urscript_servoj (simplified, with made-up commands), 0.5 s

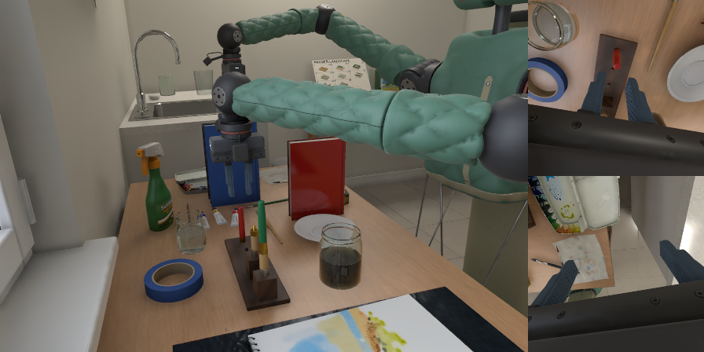R joints -17 117 18 107 115 -81 23, 659 -556 267, 0 0 -100, 0 -100 0, 110. L joints 91 27 -86 89 -90 95 144, 842 28 142, 0 0 -100, -99 14 0, 28. Torso joints 492. Base. Camera 1077 779 439, -34 -88 -32, -93 38 -4
right: servoj([-0.2941, 2.0502, 0.3107, 1.8632, 2.0022, -1.4214, 0.4067])
right: rq_move(0)
left: servoj([1.5909, 0.4718, -1.4939, 1.5587, -1.5621, 1.6501, 2.5197])
left: rq_move(191)
set_torso([0.492])
set_base([0.000, 0.000, 0.0000])

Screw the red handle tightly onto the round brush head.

left: servoj([1.5783, 0.4630, -1.4989, 1.5574, -1.5722, 1.6365, 2.5258])
set_base([0.000, 0.000, -0.0005])
